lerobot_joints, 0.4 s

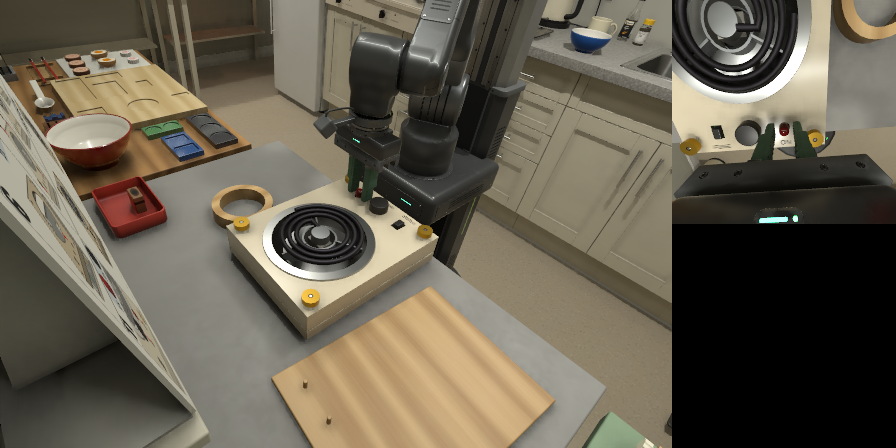R joints -28 20 107 0 52 29, 405 112 933, 0 0 -100, -1 -100 0, 25. Torso joints 415. Base. Camera 841 507 1345, -53 -55 -65, -76 65 8
{"j1.pos": -28.2, "j2.pos": 20.1, "j3.pos": 107.3, "j4.pos": 0.2, "j5.pos": 52.5, "j6.pos": 28.8, "grip.pos": 23, "t1.pos": 414.6, "forward.pos": 0.0, "left.pos": 0.0, "turn_left.pos": 0.0}

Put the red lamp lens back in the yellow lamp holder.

{"j1.pos": -29.9, "j2.pos": 10.9, "j3.pos": 104.7, "j4.pos": 0.2, "j5.pos": 64.2, "j6.pos": 30.7, "grip.pos": 59, "t1.pos": 414.6, "forward.pos": 0.0, "left.pos": 0.0, "turn_left.pos": 0.0}
